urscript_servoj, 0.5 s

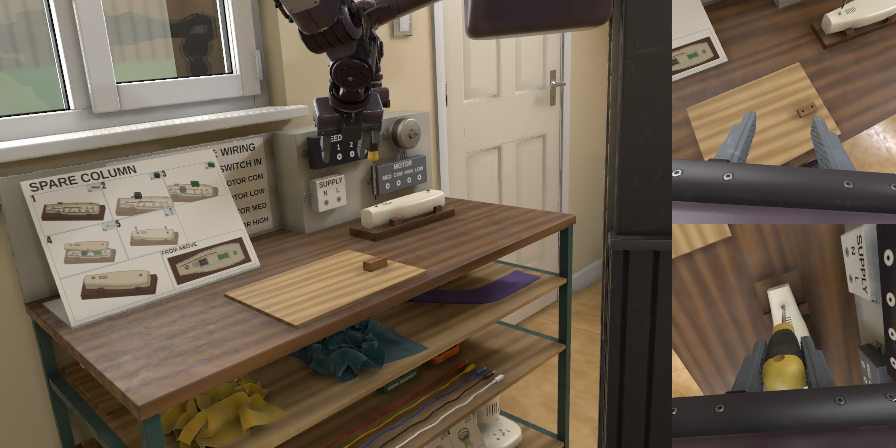R joints 77 75 -92 84 -74 -2 51, 446 -487 999, 1 0 -100, 74 -67 1, 33. L joints 96 22 -128 122 -16 -32 -72, 379 -80 1027, 34 -57 -75, -86 -50 0, 55. Torso joints 880. Base. Camera 17 939 1182, 34 -90 -26, -94 -33 -8
servoj([1.3401, 1.3151, -1.5975, 1.4675, -1.2986, -0.0380, 0.8847]) # right
rq_move(179) # right
servoj([1.6800, 0.3883, -2.2264, 2.1331, -0.2844, -0.5632, -1.2560]) # left
rq_move(129) # left
set_torso([0.880])
set_base([0.000, 0.000, 0.0000])

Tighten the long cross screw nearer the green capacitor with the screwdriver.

servoj([1.3648, 1.3329, -1.5892, 1.4759, -1.3330, -0.0290, 0.7552]) # right
rq_move(254) # right
servoj([1.6794, 0.3880, -2.2267, 2.1331, -0.2839, -0.5640, -1.2563]) # left
set_base([0.000, 0.000, -0.0001])
